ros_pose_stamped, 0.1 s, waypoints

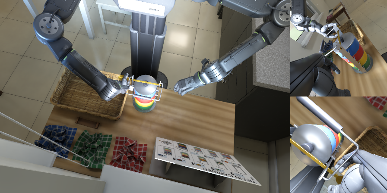R 331 -16 241, -96 8 -27, 27 3 -96, 36, tips 12 16 104, 20 64 106, 6 64 105, -8 34 56, -18 33 50. L 330 252 245, 0 0 -100, -34 94 0, 26, tips 13 -13 105, 13 -66 105, 6 -37 62, -8 -34 56, -18 -33 50. Base. Camera 784 140 1069, -42 -5 -91, -22 98 4
right_pose: {position: {x: 0.3309, y: -0.0160, z: 0.2414}, orientation: {x: -0.573, y: -0.553, z: 0.398, w: 0.455}}
right_gripper: {position: 0.0357}
right_thumb: {thumb_x: 0.0120, thumb_y: 0.0155, thumb_z: 0.1045}
right_index: {index_x: 0.0200, index_y: 0.0638, index_z: 0.1056}
right_middle: {middle_x: 0.0055, middle_y: 0.0638, middle_z: 0.1055}
right_ring: {ring_x: -0.0084, ring_y: 0.0337, ring_z: 0.0556}
right_little: {little_x: -0.0183, little_y: 0.0332, little_z: 0.0497}
left_pose: {position: {x: 0.3296, y: 0.2524, z: 0.2452}, orientation: {x: 0.174, y: -0.985, z: -0.001, w: 0.001}}
left_gripper: {position: 0.0256}
left_thumb: {thumb_x: 0.0130, thumb_y: -0.0132, thumb_z: 0.1045}
left_index: {index_x: 0.0128, index_y: -0.0661, index_z: 0.1053}
left_middle: {middle_x: 0.0055, middle_y: -0.0366, middle_z: 0.0621}
left_ring: {ring_x: -0.0083, ring_y: -0.0335, ring_z: 0.0556}
left_little: {little_x: -0.0177, little_y: -0.0332, little_z: 0.0496}
base: {forward: 0.0000, left: 0.0000, turn_left: 0.000}

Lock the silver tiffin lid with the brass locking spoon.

right_pose: {position: {x: 0.3280, y: -0.0470, z: 0.2415}, orientation: {x: -0.576, y: -0.554, z: 0.397, w: 0.452}}
right_gripper: {position: 0.0360}
right_thumb: {thumb_x: 0.0122, thumb_y: 0.0153, thumb_z: 0.1045}
right_index: {index_x: 0.0200, index_y: 0.0639, index_z: 0.1056}
right_middle: {middle_x: 0.0055, middle_y: 0.0639, middle_z: 0.1054}
right_ring: {ring_x: -0.0084, ring_y: 0.0336, ring_z: 0.0555}
right_little: {little_x: -0.0179, little_y: 0.0333, little_z: 0.0490}
left_pose: {position: {x: 0.3297, y: 0.2515, z: 0.2456}, orientation: {x: 0.174, y: -0.985, z: -0.001, w: 0.001}}
left_gripper: {position: 0.0255}
left_thumb: {thumb_x: 0.0130, thumb_y: -0.0133, thumb_z: 0.1045}
left_middle: {middle_x: 0.0055, middle_y: -0.0366, middle_z: 0.0622}
left_ring: {ring_x: -0.0084, ring_y: -0.0334, ring_z: 0.0556}
left_little: {little_x: -0.0175, little_y: -0.0332, little_z: 0.0497}
base: {forward: -0.0003, left: -0.0004, turn_left: 0.000}
